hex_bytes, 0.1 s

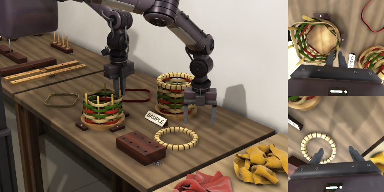R 194 751 1550, 0 100 0, 99 0 -12, 84. L -98 709 1714, 1 100 0, 83 -1 56, 15. Base. Camera 821, 0 39 92, 100 1 0

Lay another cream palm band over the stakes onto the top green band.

8008008008008008003CB7FE8077FD800800800D68800800800
